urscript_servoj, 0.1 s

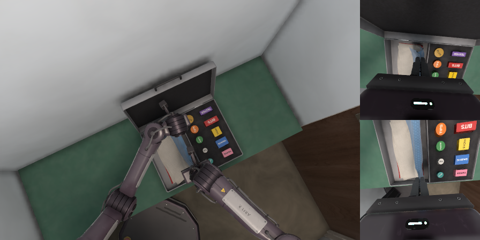R joints 86 17 -100 90 -69 -8 113, 485 14 967, 11 14 -98, 76 -65 0, 2. L joints 34 -4 -2 73 -45 -105 97, 608 159 967, 11 13 -99, 76 -65 0, 2. Torso joints 829. Base. Camera 450 61 2110, 16 7 -98, 40 -91 0
servoj([1.5017, 0.2883, -1.7485, 1.5712, -1.2075, -0.1394, 1.9676]) # right
rq_move(251) # right
servoj([0.5952, -0.0753, -0.0271, 1.2713, -0.7836, -1.8366, 1.6876]) # left
rq_move(251) # left
set_torso([0.829])
set_base([0.000, 0.000, 0.0000])

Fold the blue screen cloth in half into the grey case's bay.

servoj([1.4772, 0.2787, -1.7621, 1.5476, -1.1841, -0.1558, 1.9500]) # right
servoj([0.5841, -0.0542, -0.0488, 1.2551, -0.7774, -1.7980, 1.6967]) # left
rq_move(249) # left
set_base([0.000, 0.000, 0.0001])
